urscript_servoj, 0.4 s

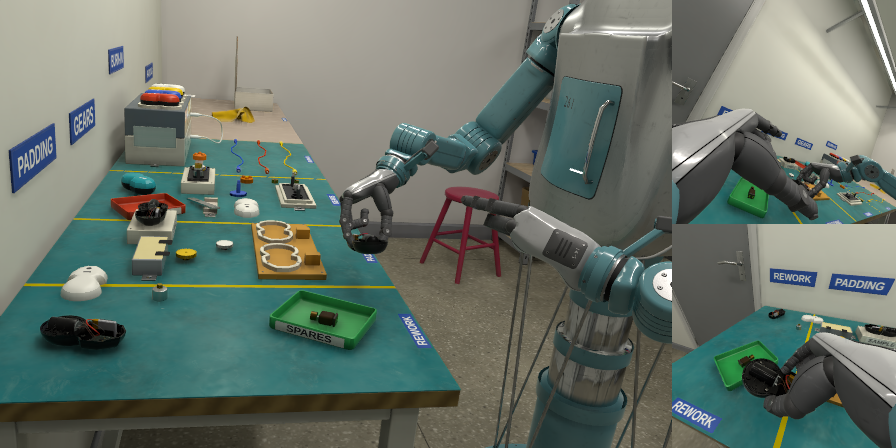R joints 32 12 -47 93 22 -52 60, 497 48 94, -3 60 -80, 100 5 0, 23, tips 15 19 124, 15 71 125, 6 44 65. L joints -24 55 2 103 -8 47 118, 362 278 211, 14 -98 -16, -91 -6 -41, 72, tips 15 12 123, 16 -105 124, 6 -44 74. Torso joints 364. Base. Camera 692 998 431, -14 -94 -31, -99 12 9
servoj([0.5557, 0.2135, -0.8254, 1.6229, 0.3766, -0.9146, 1.0434]) # right
rq_move(193) # right
set_thumb([0.015, 0.019, 0.124]) # right
set_index([0.015, 0.071, 0.125]) # right
set_middle([0.006, 0.044, 0.065]) # right
servoj([-0.4240, 0.9549, 0.0327, 1.7916, -0.1386, 0.8165, 2.0680]) # left
rq_move(64) # left
set_thumb([0.015, 0.012, 0.123]) # left
set_index([0.016, -0.105, 0.124]) # left
set_middle([0.006, -0.044, 0.074]) # left
set_torso([0.364])
set_base([0.000, 0.000, 0.0000])

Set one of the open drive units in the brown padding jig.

servoj([0.5627, 0.2155, -0.8213, 1.6404, 0.3837, -0.9355, 1.0452]) # right
rq_move(234) # right
set_thumb([0.016, 0.032, 0.121]) # right
set_index([0.017, 0.057, 0.122]) # right
set_middle([0.006, 0.045, 0.063]) # right
set_index([0.016, -0.106, 0.124]) # left
